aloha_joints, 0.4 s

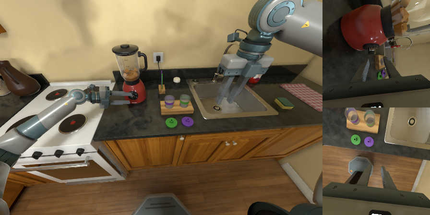R joints 109 55 -79 125 -65 105 -107, 446 -270 278, 0 0 -100, 3 -100 0, 36. L joints 47 53 -48 101 -72 43 -139, 678 177 111, 38 -84 -39, 10 -38 92, 54. Torso joints 739. Base. Head -3 45. Camera 137 -4 557, 71 -4 -71, -5 -100 0
[0.821, 0.925, -0.834, 1.754, -1.253, 0.748, -2.428, 0.42, 1.901, 0.958, -1.376, 2.177, -1.139, 1.834, -1.876, 0.28, 0.739, 0.000, 0.000, 0.000, -0.051, 0.779]

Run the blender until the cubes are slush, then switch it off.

[0.649, 0.870, -0.673, 1.642, -1.038, 0.706, -2.703, 0.42, 1.901, 0.958, -1.376, 2.177, -1.139, 1.834, -1.876, 0.28, 0.739, 0.000, 0.000, 0.000, -0.051, 0.779]
